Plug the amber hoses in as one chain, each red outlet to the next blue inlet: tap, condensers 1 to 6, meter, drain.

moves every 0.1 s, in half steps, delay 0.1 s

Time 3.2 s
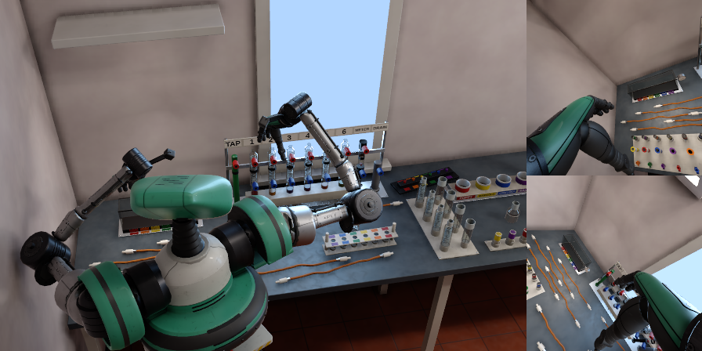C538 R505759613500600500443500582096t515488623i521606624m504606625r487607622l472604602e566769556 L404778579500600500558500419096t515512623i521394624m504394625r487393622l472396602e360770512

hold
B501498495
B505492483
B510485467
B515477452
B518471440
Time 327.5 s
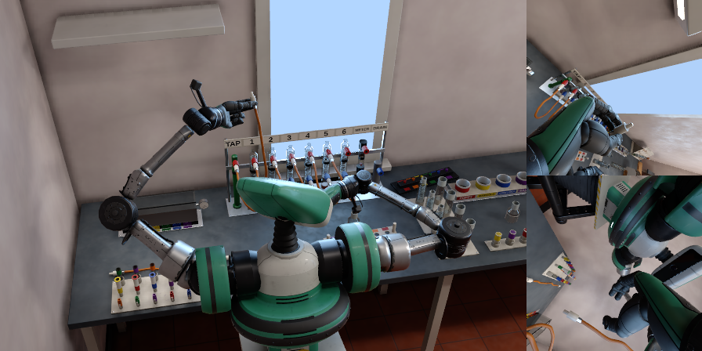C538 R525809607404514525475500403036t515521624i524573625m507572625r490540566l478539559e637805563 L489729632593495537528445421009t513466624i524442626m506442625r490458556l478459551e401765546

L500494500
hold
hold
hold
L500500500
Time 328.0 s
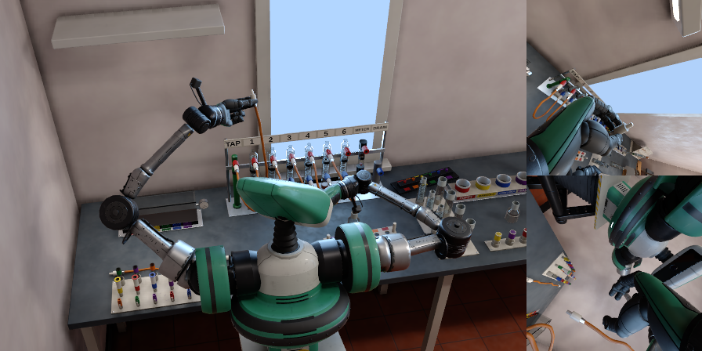C538 R525809607404514525475500403036t515521624i524573625m507572625r490540566l478539559e637805563 L489728632593495536528445421009t513466624i524442626m506442625r490458556l478459551e401765546

hold
hold
hold
hold
hold
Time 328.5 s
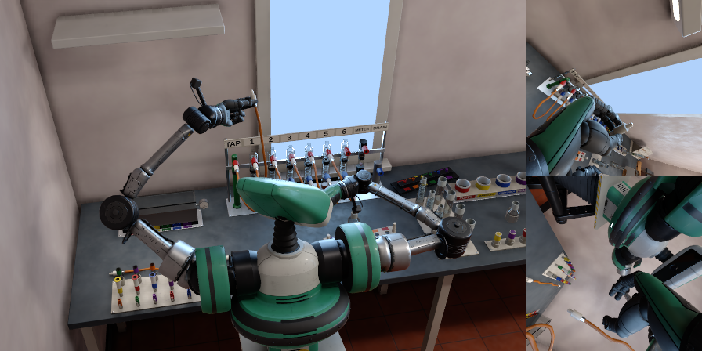C538 R525809607404514525475500403036t515521624i524573625m507572625r490540566l478539559e637805563 L489728632593495536528445421009t513466624i524442626m506442625r490458556l478459551e401765546

hold
hold
hold
hold
R492502503
R482508507499500497500
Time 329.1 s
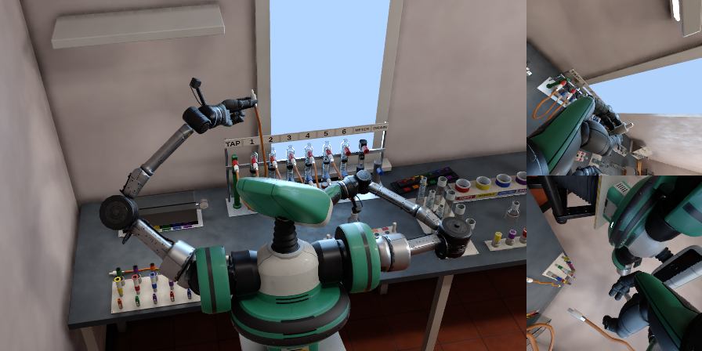C538 R525809607404514525475500403036t515521624i524573625m507572625r490540566l478539559e637806564 L489728632593495536528445421009t513466624i524442626m506442625r490458556l478459551e401765546

R467516516495500496500
R455522522495500496500
R448526528495500496500
R446528529496502494500
R448524523496502494500
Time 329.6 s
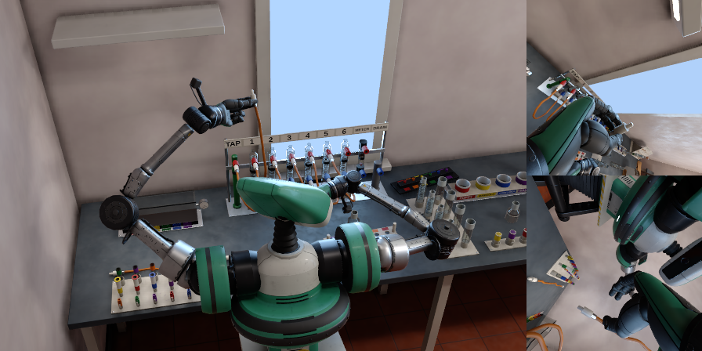C538 R515814612405518524475497403036t515521624i524573625m507572625r490540566l478539559e628819576 L489728632593495537528445421009t513466624i524442626m506442625r490458556l478459551e401765546

R454520519495500496500
R463514514
R469510510
R475506507
R479504504
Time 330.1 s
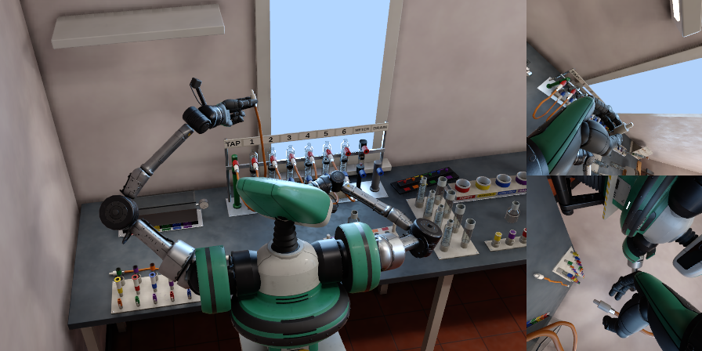C538 R504819617405521524475495403036t515521624i524573625m507572625r490540566l478539559e621825584 L489728632593495536528445421009t513466624i524442626m506442625r490458556l478459551e401765546

R484504502
R488502501
hold
hold
hold
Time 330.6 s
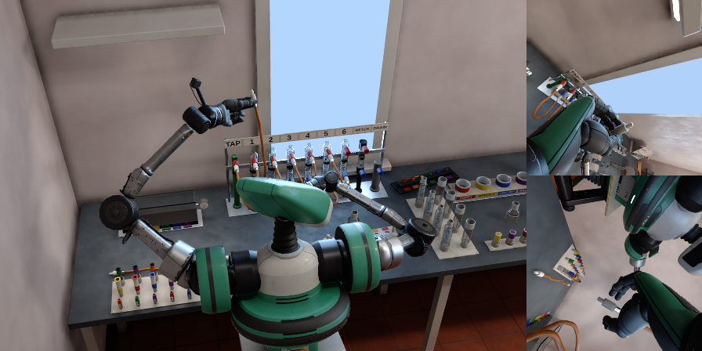C538 R501819618405521524475495403036t515521624i524573625m507572625r490540566l478539559e619826585 L489728632593495536528445421009t513466624i524442626m506442625r490458556l478459551e401765546

hold
R500500500
R502500501
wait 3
R498498499499502502500t500506500i500495500m500496500
R497498497499502506500
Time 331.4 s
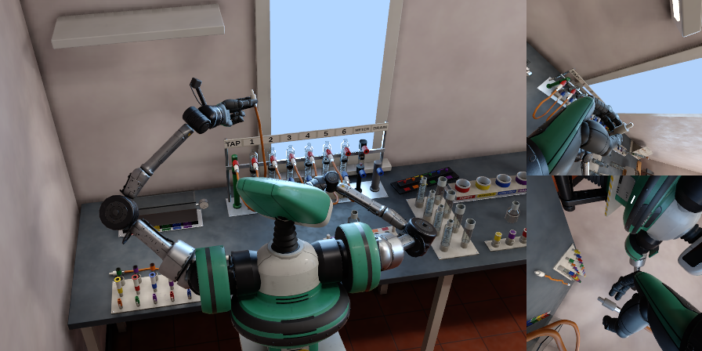C538 R501819618405520524474495404034t515522624i524571625m507571625r490540566l478539559e619826585 L489728632593495536528445421009t513466624i524442626m506442625r490458556l478459551e401765546

R497498497t500506500i500495500m500496500
R497498497498500504500t500505500i500495500m500496500
Rt500504500i500495500m500496500
Rt500504500i500495500m500496500
Rt500504500i500495500m500496500
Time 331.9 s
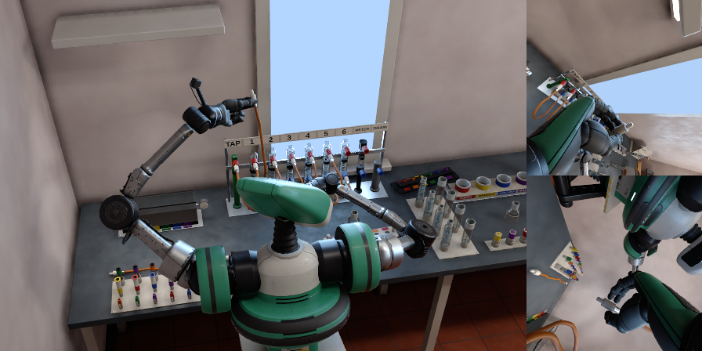C538 R501819617405518525474494404018t515531624i524563625m507565625r490540566l478539559e619827584 L489728632593495536528445421009t513466624i524442626m506442625r490458556l478459551e401765546

Rt500504500i500495500m500496500
Rt500505500i500494500m500496500
Rt500499500i500499500m500496501
Rm500495500
Rt501507498i499495498m500499499
